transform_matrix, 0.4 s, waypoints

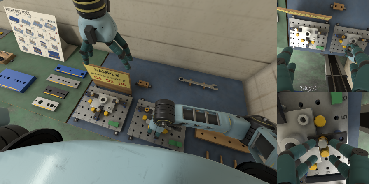R 252 -56 79, 0 0 -100, -96 27 0, 25, tips 18 -21 131, 19 21 132, -19 20 131, -19 -20 131. L 362 143 396, 0 0 -100, 0 -100 0, 112, tips 19 66 131, 19 -66 131, -19 -66 131, -19 66 131. Base. Camera 118 10 653, 48 7 -87, 15 -99 0
right matrix: -0.272 -0.962 0.003 0.252 -0.962 0.272 0.003 -0.056 -0.004 -0.002 -1.000 0.079; gripper: 0.025; thumb: 0.018 -0.021 0.131; index: 0.019 0.021 0.132; middle: -0.019 0.020 0.131; ring: -0.019 -0.020 0.131
left matrix: 1.000 0.001 -0.002 0.362 0.001 -1.000 -0.001 0.143 -0.002 0.001 -1.000 0.396; gripper: 0.112; thumb: 0.019 0.066 0.131; index: 0.019 -0.066 0.131; middle: -0.019 -0.066 0.131; ring: -0.019 0.066 0.131
base: 0.000 0.000 0.000

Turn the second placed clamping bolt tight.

right matrix: 0.653 -0.758 0.000 0.236 -0.758 -0.653 0.004 -0.060 -0.003 -0.003 -1.000 0.079; gripper: 0.026; index: 0.019 0.021 0.131; middle: -0.019 0.021 0.131
left matrix: 1.000 0.001 -0.001 0.362 0.001 -1.000 -0.001 0.143 -0.001 0.001 -1.000 0.396
